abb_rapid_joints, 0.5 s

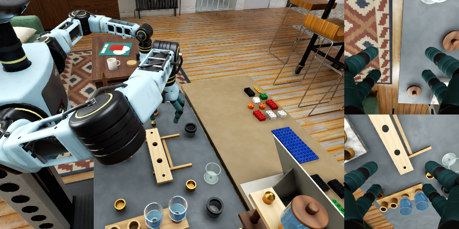R joints 121 30 -107 100 116 -85 88, 445 -84 257, 0 1 -100, 91 -40 -1, 62, tips 18 -39 131, 19 39 131, -19 39 131, -19 -38 131. L joints 106 73 -108 104 -86 86 -56, 453 362 150, 0 0 -100, 6 -100 0, 61, tips 19 39 131, 19 -39 131, -19 -39 131, -19 39 131. Torso joints 583. Base. Camera 324 -601 731, 20 72 -67, 97 -25 2
T_ROB_R: MoveAbsJ [121.0,30.1,-107.4,99.8,116.4,-84.5,88.2], vmax, fine, tool0;
T_ROB_R: g_MoveTo 61.5;
T_ROB_R: Set_thumb [18.5,-39.2,131.0];
T_ROB_R: Set_index [18.6,38.6,131.2];
T_ROB_R: Set_middle [-18.6,38.6,131.3];
T_ROB_R: Set_ring [-18.6,-38.5,131.1];
T_ROB_L: MoveAbsJ [106.1,72.9,-108.5,104.4,-86.5,85.8,-56.2], vmax, fine, tool0;
T_ROB_L: g_MoveTo 60.9;
T_ROB_L: Set_thumb [18.6,38.5,130.7];
T_ROB_L: Set_index [18.6,-38.6,131.0];
T_ROB_L: Set_middle [-18.6,-38.8,130.9];
T_ROB_L: Set_ring [-18.6,38.5,131.0];
Set_torso [582.7];
Set_base [0.0,0.0,0.0];

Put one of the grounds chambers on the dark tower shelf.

T_ROB_R: MoveAbsJ [113.2,32.1,-113.2,80.3,110.8,-83.4,78.5], vmax, fine, tool0;
T_ROB_R: g_MoveTo 62.0;
T_ROB_R: Set_thumb [18.5,-39.4,131.0];
T_ROB_R: Set_index [18.6,38.8,131.2];
T_ROB_R: Set_middle [-18.6,39.0,131.3];
T_ROB_R: Set_ring [-18.6,-38.8,131.1];
T_ROB_L: g_MoveTo 61.2;
T_ROB_L: Set_thumb [18.6,38.7,130.7];
T_ROB_L: Set_index [18.6,-38.8,131.0];
T_ROB_L: Set_middle [-18.6,-39.6,130.9];
T_ROB_L: Set_ring [-18.6,38.9,131.0];
Set_base [-0.1,0.0,0.0];
